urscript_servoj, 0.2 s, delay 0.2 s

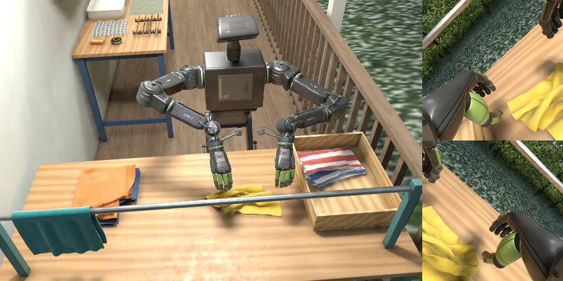R joints 113 32 -120 106 54 -50 85, 559 -84 968, 15 6 -99, 97 16 16, 46, tips 15 16 124, 21 77 125, 4 78 125, -13 78 122, -27 80 109. L joints 80 43 -79 108 48 -69 58, 558 129 964, 14 -5 -99, -97 18 -15, 46, tips 15 -17 124, 21 -77 126, 4 -77 126, -13 -78 122, -28 -79 110. Torso joints 391. Base. Camera 1600 -174 2119, -75 3 -66, 6 100 -3
servoj([1.9659, 0.5556, -2.0930, 1.8551, 0.9480, -0.8808, 1.4784]) # right
rq_move(132) # right
set_thumb([0.015, 0.016, 0.124]) # right
set_index([0.021, 0.077, 0.125]) # right
set_middle([0.004, 0.078, 0.125]) # right
set_ring([-0.013, 0.078, 0.122]) # right
set_little([-0.027, 0.080, 0.109]) # right
servoj([1.3976, 0.7584, -1.3701, 1.8834, 0.8330, -1.2024, 1.0179]) # left
rq_move(133) # left
set_thumb([0.015, -0.017, 0.124]) # left
set_index([0.021, -0.077, 0.126]) # left
set_middle([0.004, -0.077, 0.126]) # left
set_ring([-0.013, -0.078, 0.122]) # left
set_little([-0.028, -0.079, 0.110]) # left
set_torso([0.391])
set_base([0.000, 0.000, 0.0000])

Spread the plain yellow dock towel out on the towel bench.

servoj([1.9066, 0.5135, -2.0890, 1.7513, 0.9892, -0.8176, 1.4207]) # right
rq_move(199) # right
set_thumb([0.015, 0.029, 0.122]) # right
set_index([0.021, 0.070, 0.124]) # right
set_middle([0.004, 0.073, 0.124]) # right
set_ring([-0.013, 0.075, 0.122]) # right
set_little([-0.027, 0.077, 0.109]) # right
servoj([1.3645, 0.7222, -1.3755, 1.7934, 0.8490, -1.1427, 0.9766]) # left
rq_move(148) # left
set_thumb([0.015, -0.019, 0.124]) # left
set_index([0.021, -0.074, 0.125]) # left
set_middle([0.004, -0.075, 0.125]) # left
set_ring([-0.013, -0.075, 0.122]) # left
set_little([-0.028, -0.076, 0.110]) # left
